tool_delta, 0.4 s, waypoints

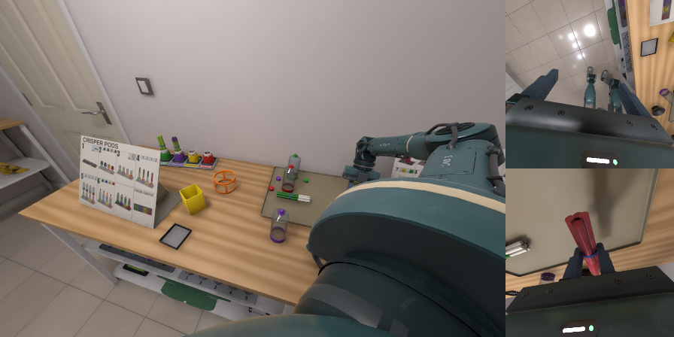R 396 485 472, -14 92 -36, 92 -1 -39, 27. L -469 185 92, 0 100 0, 75 0 66, 110. Base. Head -41 36. Camera 570, 0 58 81, 100 0 0

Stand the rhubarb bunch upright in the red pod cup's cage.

R460500403500500500495 L500500500 B500500500 E499500
